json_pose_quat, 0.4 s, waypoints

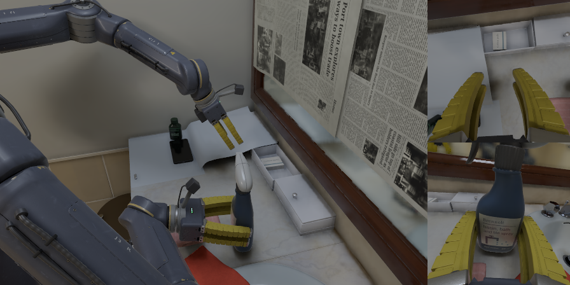R 441 -421 82, 71 -68 -18, -69 -72 0, 80. L 657 -225 133, 37 -28 -88, -60 -80 0, 56. Camera -3 -722 647, 64 55 -54, 64 -77 -4
{"right": {"position": [0.441, -0.421, 0.082], "rotation": [0.240, 0.712, -0.288, 0.594], "gripper": 0.080}, "left": {"position": [0.657, -0.225, 0.133], "rotation": [0.078, 0.921, -0.306, 0.229], "gripper": 0.056}}

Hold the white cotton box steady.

{"right": {"position": [0.440, -0.422, 0.079], "rotation": [0.245, 0.709, -0.289, 0.595], "gripper": 0.076}}
